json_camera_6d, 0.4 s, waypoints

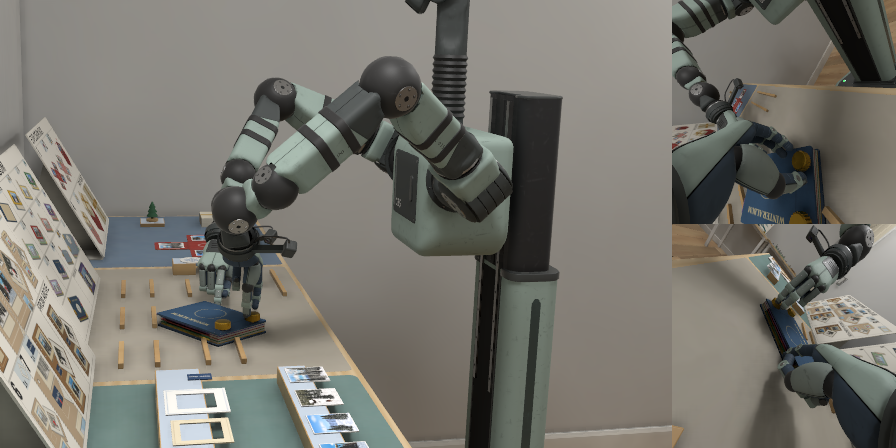R -210 142 1633, -6 100 1, -12 1 -99, 0, tips 28 66 79, 24 92 102, 5 34 54, -8 31 49. L -141 133 1482, -6 98 20, -6 20 -98, 30, tips 13 -18 105, 20 -61 105, 5 -61 105, -8 -34 55. Base. Camera 469, 3 -98 -19
{"right": {"position": [-0.210, 0.142, 1.633], "rotation": [0.991, 0.061, -0.122, -0.122, 0.007, -0.992], "gripper": 0.000, "thumb": [0.028, 0.066, 0.079], "index": [0.024, 0.092, 0.102], "middle": [0.005, 0.034, 0.054], "ring": [-0.008, 0.031, 0.049]}, "left": {"position": [-0.141, 0.133, 1.482], "rotation": [0.997, 0.070, -0.042, -0.055, 0.201, -0.978], "gripper": 0.030, "thumb": [0.013, -0.018, 0.105], "index": [0.020, -0.061, 0.105], "middle": [0.005, -0.061, 0.105], "ring": [-0.008, -0.034, 0.055]}, "base": [0.000, 0.000, 0.000]}

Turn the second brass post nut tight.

{"right": {"position": [-0.210, 0.142, 1.633], "rotation": [0.989, 0.066, -0.133, -0.134, 0.006, -0.991], "gripper": 0.000, "thumb": [0.027, 0.067, 0.080], "index": [0.024, 0.093, 0.102], "middle": [0.004, 0.033, 0.055], "ring": [-0.008, 0.031, 0.049]}, "left": {"position": [-0.140, 0.133, 1.481], "rotation": [0.746, -0.092, 0.660, 0.664, 0.188, -0.724], "gripper": 0.033, "thumb": [0.013, -0.016, 0.104], "index": [0.020, -0.062, 0.105], "middle": [0.005, -0.062, 0.105], "ring": [-0.008, -0.034, 0.055]}, "base": [0.000, 0.000, -0.001]}
